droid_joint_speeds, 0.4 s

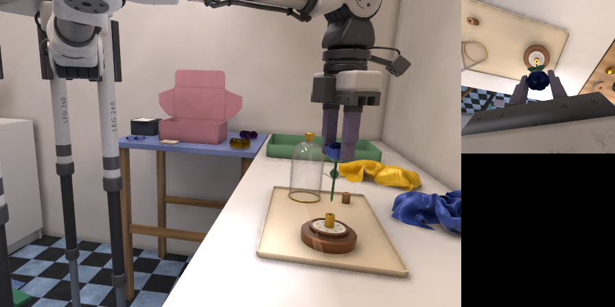R joints 33 103 -94 85 -77 87 0, 807 99 164, 2 -1 -100, 78 -62 2, 39. Torso joints 635. Camera 954 -413 263, -56 80 -21, 82 58 3

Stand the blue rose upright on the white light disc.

[0.00, 0.00, -0.01, 0.02, -0.02, -0.01, 0.01, 0.66, 0.000]
